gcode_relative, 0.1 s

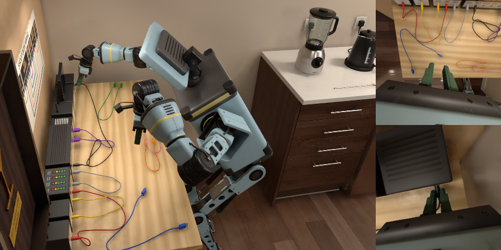R 655 -631 50, 39 1 -92, 1 -100 -1, 11. L 408 284 321, 16 -3 -99, -21 -98 -1, 23. Base. Camera 507 1364 1184, -21 -78 -59, -97 22 5

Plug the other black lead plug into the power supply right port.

T1 G91 G1 X-9.3 Y-0.3 Z-2.0 A0.4 B1.9 C0.3 S0.0
